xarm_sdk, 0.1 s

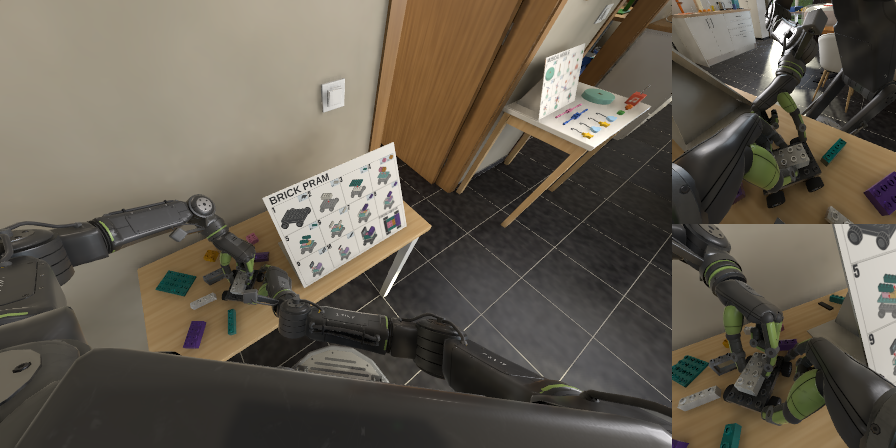R 310 265 791, -1 73 -69, 100 1 0, 53, tips 18 0 124, 16 93 126, 6 44 68, -10 42 60, -21 40 55. L 311 307 816, -54 1 -84, 0 100 1, 16, tips 16 -24 124, 15 -67 126, 7 -45 63, -10 -43 56, -22 -41 51. Base. Camera 95 11 1422, 59 6 -81, 11 -99 0
right.set_servo_cartesian([310.2, 264.8, 791.1, -179.6, -46.7, 90.2])
right.set_gripper_position(469)
right.move_thumb(18.1, 0.3, 124.2)
right.move_index(16.4, 92.5, 125.6)
right.move_middle(6.2, 44.1, 67.7)
right.move_ring(-9.6, 41.6, 60.3)
right.move_little(-21.2, 40.4, 54.5)
left.set_servo_cartesian([310.6, 307.0, 816.2, 179.4, -32.8, -179.8])
left.set_gripper_position(146)
left.move_thumb(15.6, -24.4, 124.3)
left.move_index(14.6, -67.1, 125.8)
left.move_middle(6.6, -44.6, 63.1)
left.move_ring(-10.2, -42.8, 56.3)
left.move_little(-21.8, -41.4, 50.8)
base.move(0.0, 0.0, 0.0)

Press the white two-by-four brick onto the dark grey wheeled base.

right.set_servo_cartesian([310.3, 264.2, 786.4, -179.7, -46.3, 90.2])
right.set_gripper_position(332)
right.move_thumb(13.1, 7.4, 125.2)
right.move_index(15.4, 85.5, 126.6)
right.move_middle(6.2, 44.1, 66.7)
right.move_ring(-10.6, 41.6, 59.3)
right.move_little(-21.2, 40.4, 53.5)
left.set_servo_cartesian([310.5, 306.8, 817.0, 179.5, -32.8, -179.8])
left.set_gripper_position(195)
left.move_thumb(15.6, -19.4, 124.3)
left.move_index(14.6, -71.1, 125.8)
left.move_middle(6.6, -44.6, 63.2)
left.move_ring(-10.5, -42.2, 56.1)
left.move_little(-21.1, -40.6, 51.3)
